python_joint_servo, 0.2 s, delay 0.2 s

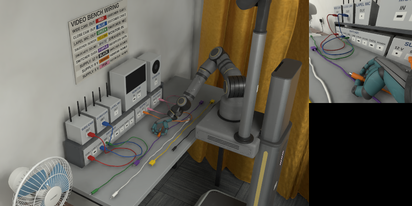R joints 53 76 48 128 -17 -14 -25, 384 175 1, -19 59 -79, 95 31 0, 9, tips 14 24 90, 14 55 92, 5 36 63. Torso joints 590. Base. Camera -453 1535 1174, 46 -72 -52, -84 -54 0
arm.servo_j([0.927, 1.333, 0.845, 2.236, -0.299, -0.248, -0.429])
arm.gripper.move(0.009)
arm.move_thumb(0.014, 0.024, 0.090)
arm.move_index(0.014, 0.055, 0.092)
arm.move_middle(0.005, 0.036, 0.063)
torso.move(0.590)
base.move(0.000, 0.000, 0.000)

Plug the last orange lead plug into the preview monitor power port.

arm.servo_j([0.924, 1.337, 0.842, 2.234, -0.299, -0.251, -0.430])
arm.gripper.move(0.003)
arm.move_thumb(0.014, 0.028, 0.091)
arm.move_index(0.015, 0.050, 0.092)
arm.move_middle(0.005, 0.037, 0.062)
